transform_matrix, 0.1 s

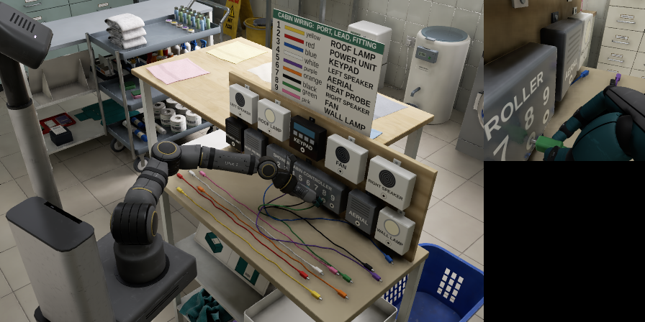R 592 -265 69, 61 -19 -77, -30 -95 0, 0, tips 13 30 104, 14 48 105, 5 37 54. Base. Camera -546 -762 1054, 68 48 -56, 57 -82 -1
matrix: 0.730 -0.303 0.613 0.592 -0.232 -0.953 -0.194 -0.265 0.643 -0.001 -0.766 0.069; gripper: 0.000; thumb: 0.013 0.030 0.104; index: 0.014 0.048 0.105; middle: 0.005 0.037 0.054
base: 0.000 0.000 0.000

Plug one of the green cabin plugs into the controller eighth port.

matrix: 0.717 -0.343 0.606 0.597 -0.260 -0.939 -0.224 -0.266 0.646 0.003 -0.763 0.068; thumb: 0.017 0.060 0.089; index: 0.019 0.020 0.088
